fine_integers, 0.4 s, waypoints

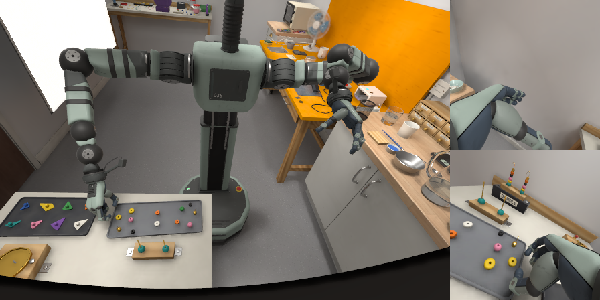R 476 -381 31, 5 34 -94, 99 -13 1, 17, tips 14 19 90, 14 60 92, 5 36 62, -9 34 55. L 456 259 351, 60 -61 -52, -68 -73 7, 81, tips 13 10 103, 18 -89 104, 3 -89 105, -11 -90 102. Base. Camera 861 -95 682, -72 11 -68, 7 99 9
47622,-38109,3147,-21712,-19023,-3992,1650,1380,1895,9033,1432,5987,9191,533,3623,6213,-866,3380,5493,45618,25921,35143,22728,-8354,12378,8060,1260,1028,10332,1774,-8898,10427,336,-8947,10526,-1057,-9013,10208,0,0,0

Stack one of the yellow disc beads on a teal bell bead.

48051,-37328,2376,-21713,-19022,-3986,1458,1380,2095,8983,1432,5737,9041,535,3624,6224,-868,3366,5431,45598,25917,35149,22726,-8344,12369,8060,1259,1026,10332,1774,-8897,10428,336,-8946,10527,-1057,-9014,10208,-12,-3,1
